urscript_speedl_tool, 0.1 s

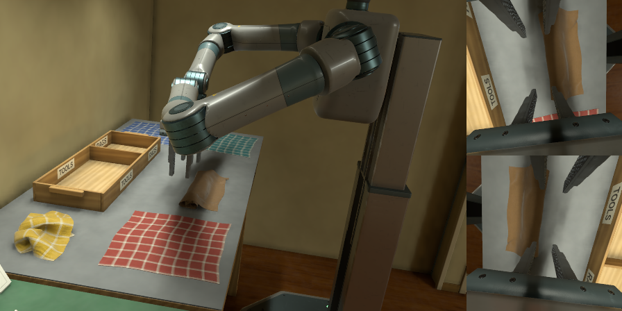R -93 520 1398, 0 100 1, -99 0 13, 41. L -113 519 1251, 0 100 0, 99 0 -14, 40. Base. Camera 604, 3 34 94, 99 -10 0

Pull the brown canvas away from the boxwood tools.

speedl(in_tool([-0.080, -0.089, 0.038, 0.00, 0.00, 0.00]), a=5) # right
rq_move(126) # right
speedl(in_tool([-0.069, 0.080, 0.038, 0.00, 0.00, 0.00]), a=5) # left
rq_move(125) # left
set_base([0.000, 0.000, 0.00])
